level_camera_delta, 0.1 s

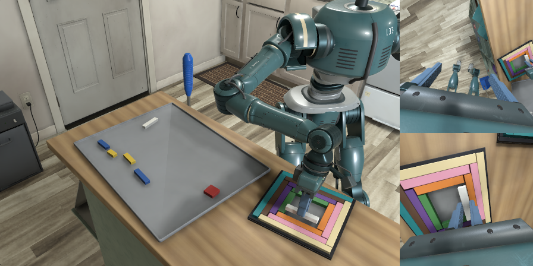R 268 695 613, -12 98 -18, -54 -21 -81, 16. L 663 420 692, 0 100 0, -99 0 -15, 110. Base. Camera 1602, 0 59 81, 100 0 0

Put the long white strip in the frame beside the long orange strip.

R501512500500500500494
